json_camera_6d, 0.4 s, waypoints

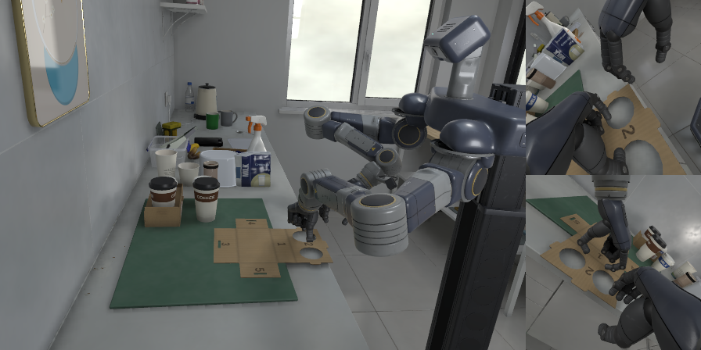R 222 136 1227, -24 92 30, -96 -18 -21, 47, tips 15 16 124, 21 78 125, 4 77 125, -12 78 122, -27 80 109. L 124 176 1163, -6 94 34, 11 34 -93, 31, tips 16 -15 111, 16 -77 111, 6 -44 69, -10 -41 61, -22 -40 55. Base. Camera 584, 6 -94 -33
{"right": {"position": [0.222, 0.136, 1.227], "rotation": [0.139, 0.340, -0.930, -0.962, -0.177, -0.209], "gripper": 0.047, "thumb": [0.015, 0.016, 0.124], "index": [0.021, 0.078, 0.125], "middle": [0.004, 0.077, 0.125], "ring": [-0.012, 0.078, 0.122], "little": [-0.027, 0.080, 0.109]}, "left": {"position": [0.124, 0.176, 1.163], "rotation": [0.992, 0.016, 0.122, 0.110, 0.342, -0.933], "gripper": 0.031, "thumb": [0.016, -0.015, 0.111], "index": [0.016, -0.077, 0.111], "middle": [0.006, -0.044, 0.069], "ring": [-0.010, -0.041, 0.061], "little": [-0.022, -0.040, 0.055]}, "base": [0.000, 0.000, 0.000]}

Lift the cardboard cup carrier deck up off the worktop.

{"right": {"position": [0.216, 0.153, 1.213], "rotation": [0.189, 0.336, -0.923, -0.913, -0.287, -0.291], "gripper": 0.047, "thumb": [0.015, 0.016, 0.124], "index": [0.021, 0.078, 0.126], "middle": [0.004, 0.077, 0.125], "ring": [-0.012, 0.078, 0.122], "little": [-0.027, 0.080, 0.109]}, "left": {"position": [0.048, 0.170, 1.115], "rotation": [0.992, 0.014, 0.123, 0.111, 0.342, -0.933], "gripper": 0.042, "thumb": [0.015, -0.008, 0.118], "index": [0.015, -0.086, 0.118], "middle": [0.006, -0.044, 0.073], "ring": [-0.010, -0.040, 0.065], "little": [-0.022, -0.040, 0.058]}, "base": [0.000, 0.000, 0.000]}
